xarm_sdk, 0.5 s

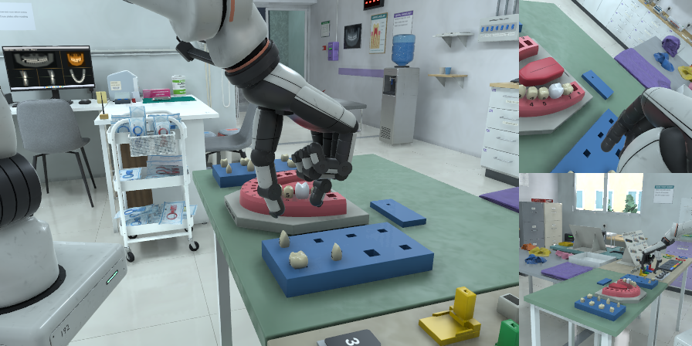R 559 -21 108, -1 2 -100, 81 59 0, 27, tips 21 33 177, 22 100 178, 9 62 105, -14 57 94, -31 55 84. Base. Camera 571 -543 301, -12 95 -28, 99 12 -2
arm.set_servo_cartesian([559.0, -20.6, 108.2, 179.9, -1.1, 126.2])
arm.set_gripper_position(169)
arm.move_thumb(21.1, 32.6, 176.5)
arm.move_index(21.6, 100.5, 177.8)
arm.move_middle(9.1, 61.6, 105.1)
arm.move_ring(-13.9, 56.7, 93.9)
arm.move_little(-30.6, 55.3, 84.3)
base.move(0.0, 0.0, 0.0)

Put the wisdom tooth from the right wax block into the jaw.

arm.set_servo_cartesian([564.4, -66.4, 78.6, 180.1, 0.2, 113.1])
arm.set_gripper_position(168)
arm.move_index(21.2, 100.6, 177.6)
arm.move_middle(9.1, 62.1, 104.8)
arm.move_ring(-13.9, 56.7, 93.8)
arm.move_little(-30.4, 55.2, 84.3)
